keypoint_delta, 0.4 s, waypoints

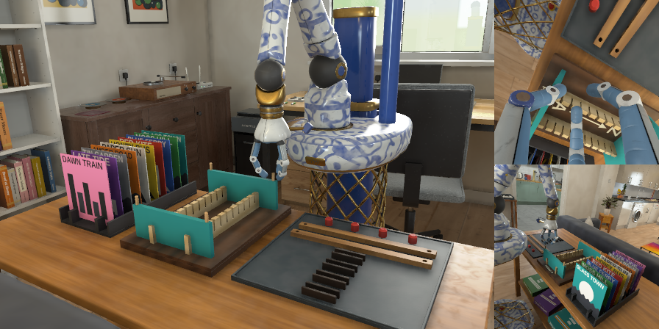R 58 355 1063, 3 100 3, -54 4 -84, 34, tips 0 -25 146, 21 12 147, -22 12 147. Base. Camera 502, -1 30 95, 100 4 0

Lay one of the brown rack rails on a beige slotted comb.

R612547390494501491499498499t500500500i500500500m500500500 B500500500
